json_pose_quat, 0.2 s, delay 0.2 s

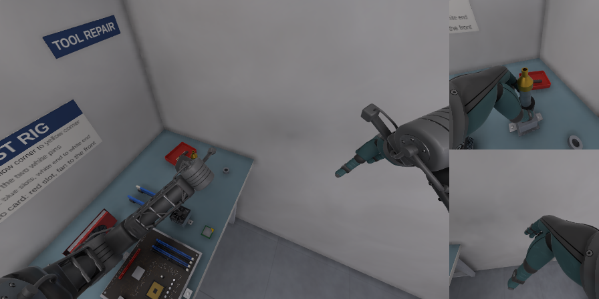R 639 -38 1163, -1 29 -96, 96 -27 -9, 96, tips 15 -12 123, 21 106 124, 4 106 125, -13 107 122. L 515 408 922, 51 8 -86, 17 -99 1, 22, tips 15 -21 125, 15 -73 125, 7 -43 74, -10 -40 66. Base. Camera 223 46 1527, 54 40 -75, 60 -80 0
{"right": {"position": [0.639, -0.038, 1.163], "rotation": [0.121, -0.791, -0.594, -0.084], "gripper": 0.096, "thumb": [0.015, -0.012, 0.123], "index": [0.021, 0.106, 0.124], "middle": [0.004, 0.106, 0.125], "ring": [-0.013, 0.107, 0.122]}, "left": {"position": [0.515, 0.408, 0.922], "rotation": [0.018, -0.960, -0.081, -0.267], "gripper": 0.022, "thumb": [0.015, -0.021, 0.125], "index": [0.015, -0.073, 0.125], "middle": [0.007, -0.043, 0.074], "ring": [-0.010, -0.040, 0.066]}, "base": [0.000, 0.000, 0.000]}

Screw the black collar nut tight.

{"right": {"position": [0.638, -0.038, 1.162], "rotation": [0.122, -0.791, -0.594, -0.084]}, "left": {"position": [0.515, 0.409, 0.921], "rotation": [-0.041, -0.953, 0.155, -0.257], "gripper": 0.005, "thumb": [0.016, -0.034, 0.122], "index": [0.017, -0.060, 0.123], "middle": [0.007, -0.043, 0.071], "ring": [-0.010, -0.040, 0.063]}}
